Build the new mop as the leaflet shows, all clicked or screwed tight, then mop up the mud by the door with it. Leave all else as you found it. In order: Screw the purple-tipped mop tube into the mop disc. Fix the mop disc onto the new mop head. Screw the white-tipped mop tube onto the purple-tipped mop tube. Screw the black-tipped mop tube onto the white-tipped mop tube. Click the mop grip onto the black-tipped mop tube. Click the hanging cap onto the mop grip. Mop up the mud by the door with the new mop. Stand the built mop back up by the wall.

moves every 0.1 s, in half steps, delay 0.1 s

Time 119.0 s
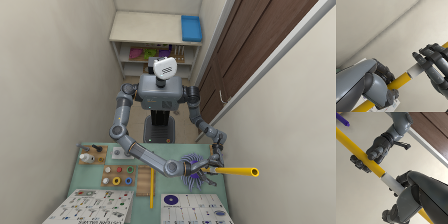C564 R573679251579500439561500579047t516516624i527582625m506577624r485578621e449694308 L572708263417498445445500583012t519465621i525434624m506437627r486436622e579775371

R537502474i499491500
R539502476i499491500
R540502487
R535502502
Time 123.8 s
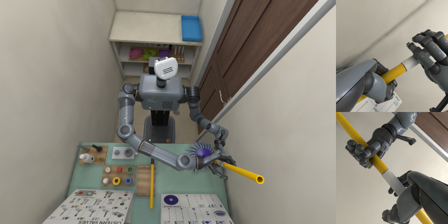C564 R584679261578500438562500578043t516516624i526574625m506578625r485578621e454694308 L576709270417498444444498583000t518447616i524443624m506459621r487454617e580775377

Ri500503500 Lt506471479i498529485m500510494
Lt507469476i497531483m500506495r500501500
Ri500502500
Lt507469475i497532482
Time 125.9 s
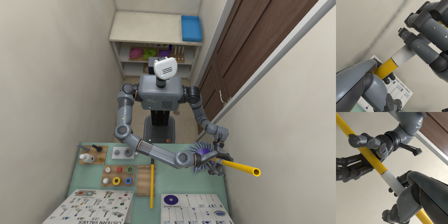C564 R584679262579500438562500579045t516516624i526578625m506578625r485578621e453694308 L571711266419521446443491582049t516487623i526422626m506422624r485423621e589770369

Lt501513500i498518496m500517494r501517495
Lt499511499i499517495m500516493r501516494
Ri500499499 Li499516493m500515491r501515492
Li499516492m500514491r501514491
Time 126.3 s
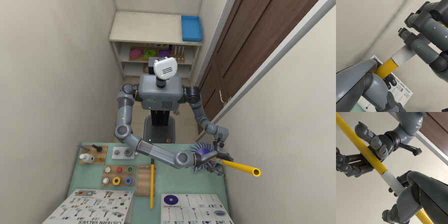C564 R584679262579500438562500579045t516516624i526578625m506578625r485578621e453694308 L571711266419521446443491582046t517507624i524445621m506444618r487446616e589770369

Li499515491m500513490r501514490
Li499512491m500512489r501512490
Ri500500501 Li499508492m500511488r501511489
Li500505494m500510488r501510488
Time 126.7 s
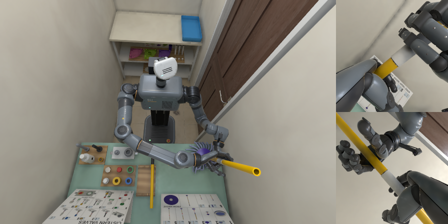C564 R584679262579500438562500579045t516516624i526577624m506578625r485578621e453694308 L571711266419521446443491582032t517509623i523462611m506459606r488462605e589770369

Li500503494m500509487r501509488
Li500503495m500507488r500508487
Li500501496m500501493r500502493
Li500502495m500501493r500502491
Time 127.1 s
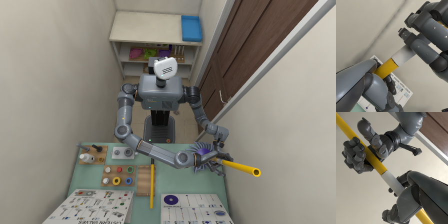C564 R584679262579500438562500579045t516516624i526577625m506578625r485578621e453694308 L571711266419521446443491582023t517509623i523468602m506472589r489475587e589770369

Li500501495m500500494r500501493
Li500501495m500500493r500501492
Li500501495m500499495r500499494
Li500501495m500498495r500499495
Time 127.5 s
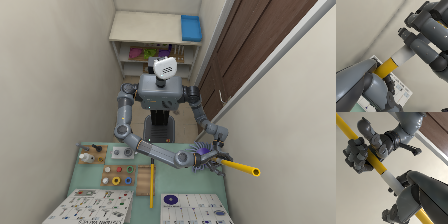C564 R584679262579500438562500579045t516516624i526577625m506578625r485578621e453694308 L571711266419521446443491582022t517510623i523470596m506471581r489475578e589770369

Li500500495m500498495r500498495
Li500500495m500498496r500498495
Li500500495m500497496r500498496
Ri500501500 Li500500495m500497496r500497496
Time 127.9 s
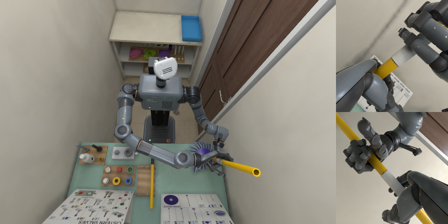C564 R584679262579500438562500579045t516516624i526577625m506578625r485578621e453694308 L571711266419521446443491582023t517510623i523470590m506469575r488473572e589770369

Li500499495m500497496r500497496
Li500499495m500497496r500497496
Li500499495m500497496r500497496
Li500499495m500497496r500497496
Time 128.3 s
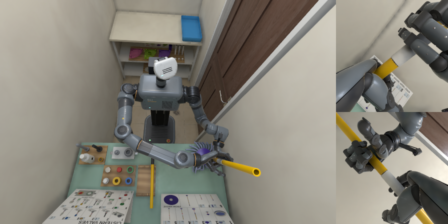C564 R584679262579500438562500579045t516516624i526578625m506578625r485578621e453694308 L571711266419521446443491582026t517510623i523469583m506464569r488469566e589770369

Ri500499499 Li500499495m500496496r500497496
Li500498496m500496497r500497497
Li500498496m500496497r500496497
Li500498496m500496497r500496497
